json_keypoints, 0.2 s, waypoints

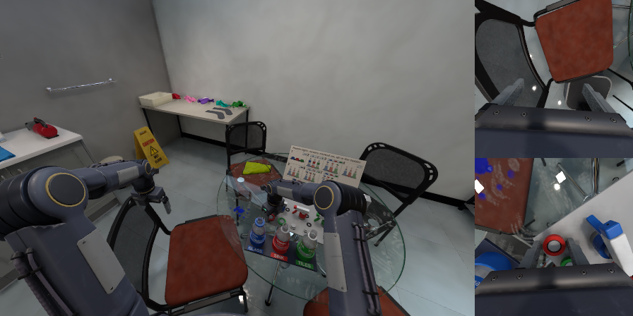R 586 -96 24, 0 0 -100, 68 -73 1, 50. L 445 422 182, 0 0 -100, 0 -100 0, 110. Base. Camera 61 13 759, 81 11 -57, 13 -99 0
{"right": {"points": [585.6, -95.9, 144.0, 562.3, -70.9, 23.8, 610.0, -121.9, 24.3]}, "left": {"points": [445.5, 422.1, 302.1, 445.3, 356.8, 182.2, 445.3, 486.8, 181.9]}, "base": [0.0, 0.0, 0.000]}

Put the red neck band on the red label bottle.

{"right": {"points": [585.5, -95.7, 144.5, 567.4, -76.1, 24.3, 605.0, -116.2, 24.7]}, "left": {"points": [445.4, 421.9, 302.1, 445.3, 356.7, 182.2, 445.2, 486.7, 182.1]}}
